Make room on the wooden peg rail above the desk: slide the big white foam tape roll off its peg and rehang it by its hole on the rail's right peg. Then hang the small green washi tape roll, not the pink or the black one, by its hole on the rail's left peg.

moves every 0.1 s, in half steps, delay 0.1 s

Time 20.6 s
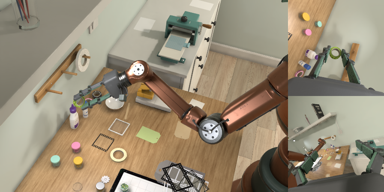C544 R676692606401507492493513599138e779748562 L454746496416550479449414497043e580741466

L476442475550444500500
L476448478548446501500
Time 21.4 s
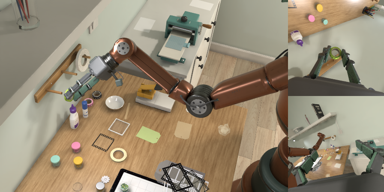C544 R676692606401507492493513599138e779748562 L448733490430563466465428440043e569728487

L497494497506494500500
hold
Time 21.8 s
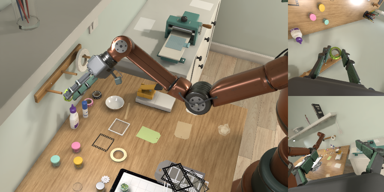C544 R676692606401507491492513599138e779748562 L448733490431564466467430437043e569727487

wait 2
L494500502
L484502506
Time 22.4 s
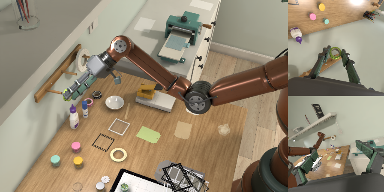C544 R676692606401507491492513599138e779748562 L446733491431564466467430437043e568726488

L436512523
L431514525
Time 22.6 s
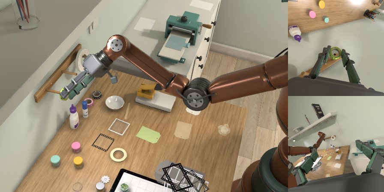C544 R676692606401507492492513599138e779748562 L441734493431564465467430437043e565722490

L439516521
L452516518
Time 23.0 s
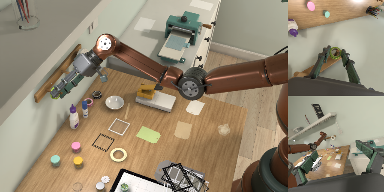C544 R676692606401507492493513599138e779748562 L433736496431564465467430437043e560713494

L493508504
hold
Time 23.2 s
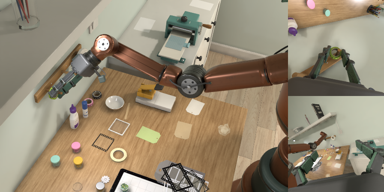C544 R676692606401507491492513599138e779748562 L432737496431564466467430437043e560712494

hold
hold
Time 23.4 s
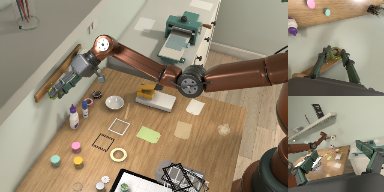C544 R676692606401507491492513599138e779748562 L432737496431564466467430437043e560712494

L500498500500500500529
hold
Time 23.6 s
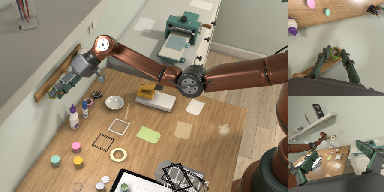C544 R676692606401507491492513599138e779748562 L432737496431564466467430437044e560712494

hold
hold
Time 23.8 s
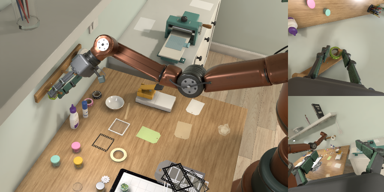C544 R676692606401507491492513599138e779748562 L431737496431564466467430437058e560712494

hold
hold
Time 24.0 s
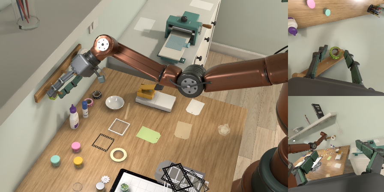C544 R676692606401507491492513599138e779748562 L431737496431564466467430437072e560712494

L502500499
L509496498
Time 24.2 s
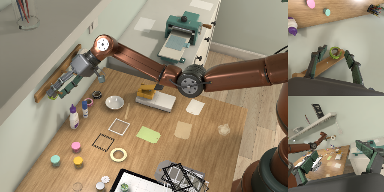C544 R676692606401507491492513599138e779748562 L431737496431564466467430437072e560712494

L521492497
L543484495
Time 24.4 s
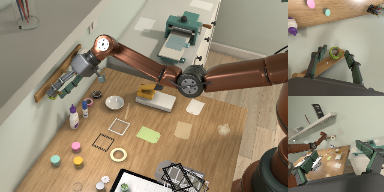C544 R676692606401507491492513599138e779748562 L432737496431564466467430437072e560713494

L564476492
L589468490
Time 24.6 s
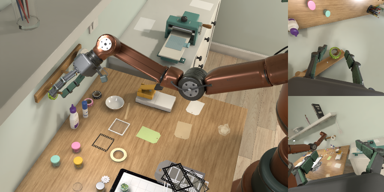C544 R676692606401507491492513599138e779748562 L436735496431564466466430437072e562717492

L603460488
L603460488
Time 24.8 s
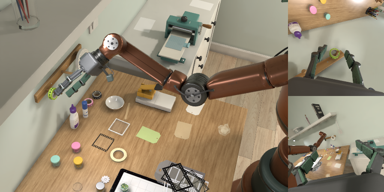C544 R676692606401507491492513599138e779748562 L443733495431564466466430437072e566723491

L593464489e544554496
L567474492
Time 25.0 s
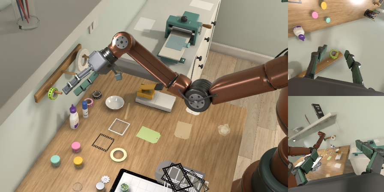C544 R676692606401507491492513599138e779748562 L451729494430563467466430437072e570728489

L544484493
hold
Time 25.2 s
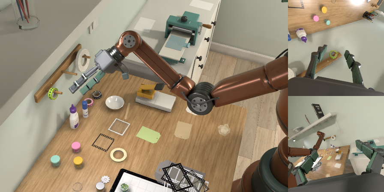C544 R676692606401507491492513599138e779748562 L456728494430564466467430437072e572731490

hold
hold
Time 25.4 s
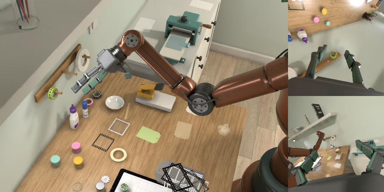C544 R676692606401507491492513599138e779748562 L457728493431564466466430437072e573731490

hold
hold
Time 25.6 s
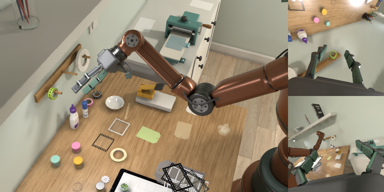C544 R676692606401507491492513599138e779748562 L457728493431564466467430437072e573731490

hold
hold
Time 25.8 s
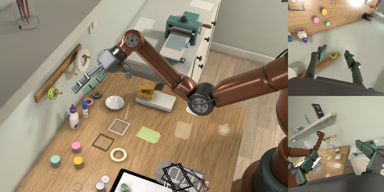C544 R676692606401507491492513599138e779748562 L457728493431564466467430437072e573731490

hold
hold
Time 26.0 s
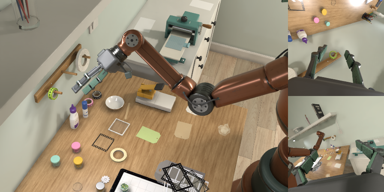C544 R676692606401507491492513599138e779748562 L457728493431564466467430437072e573731490

hold
hold
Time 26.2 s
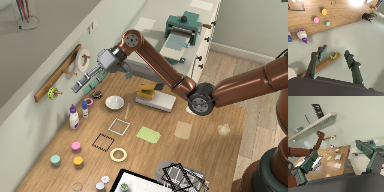C544 R676692606401507491492513599138e779748562 L457728493431564466467430437072e572731490

done
